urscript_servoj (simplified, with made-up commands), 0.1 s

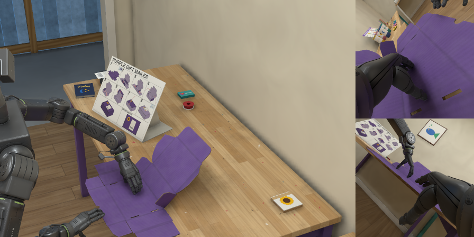R joints -36 33 -34 123 -97 -22 106, 299 -84 775, 62 29 -73, 68 26 68, 81, tips 13 -15 101, 18 91 103, 3 95 102, -11 95 100, -23 93 83. L joints 59 37 -83 91 82 -45 -38, 499 58 793, 11 1 -99, -13 99 0, 75, tips 9 4 105, 14 -85 105, 3 -83 104, -10 -84 102, -23 -83 89. Torso joints 708. Base. Camera -15 -1616 2118, 35 79 -50, 92 -40 0
right: servoj([-0.6204, 0.5820, -0.5886, 2.1390, -1.6869, -0.3864, 1.8585])
right: rq_move(0)
right: set_thumb([0.013, -0.015, 0.101])
right: set_index([0.018, 0.091, 0.103])
right: set_middle([0.003, 0.095, 0.102])
right: set_ring([-0.011, 0.095, 0.100])
right: set_little([-0.023, 0.093, 0.083])
left: servoj([1.0334, 0.6388, -1.4460, 1.5846, 1.4338, -0.7782, -0.6673])
left: rq_move(19)
left: set_thumb([0.009, 0.004, 0.105])
left: set_index([0.014, -0.085, 0.105])
left: set_middle([0.003, -0.083, 0.104])
left: set_ring([-0.010, -0.084, 0.102])
left: set_little([-0.023, -0.083, 0.089])
set_torso([0.708])
set_base([0.000, 0.000, 0.0000])

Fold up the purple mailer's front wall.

right: servoj([-0.4412, 0.5884, -0.8234, 1.8566, -2.1272, -0.6561, 2.2786])
right: set_index([0.018, 0.095, 0.101])
right: set_ring([-0.010, 0.095, 0.100])
left: servoj([1.0266, 0.6139, -1.4529, 1.5307, 1.4743, -0.8094, -0.6956])
left: rq_move(24)
left: set_thumb([0.013, 0.003, 0.105])
left: set_index([0.017, -0.083, 0.106])
left: set_middle([0.003, -0.082, 0.105])
left: set_ring([-0.010, -0.083, 0.102])
left: set_little([-0.024, -0.084, 0.088])
set_torso([0.707])
set_base([0.000, 0.000, 0.0002])
